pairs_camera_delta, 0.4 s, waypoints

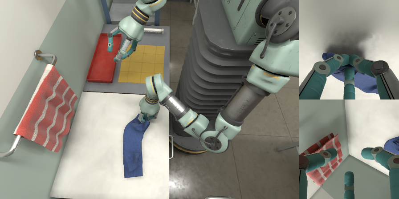R -127 -176 619, -58 66 49, 76 65 3, 47, tips 0 -31 147, 27 16 147, -27 16 147. L -19 92 788, -18 62 77, 95 31 -3, 3, tips 0 7 147, 6 -3 148, -13 -7 148. Base. Camera 1556, -1 -48 -88

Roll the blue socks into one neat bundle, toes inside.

R: position x=-1 y=+1 z=+0 grip=-1 thumb thumb_x=+0 thumb_y=+0 thumb_z=+0 index index_x=+0 index_y=+0 index_z=+0 middle middle_x=+0 middle_y=+0 middle_z=+0 | L: position x=-23 y=+19 z=-51 rotation rx=+20.2 ry=+3.0 rz=-24.5 grip=+40 thumb thumb_x=+0 thumb_y=-31 thumb_z=-23 index index_x=-37 index_y=+21 index_z=-38 middle middle_x=+39 middle_y=+22 middle_z=-34 | base forward=+0 left=+0 turn_left=+0.0
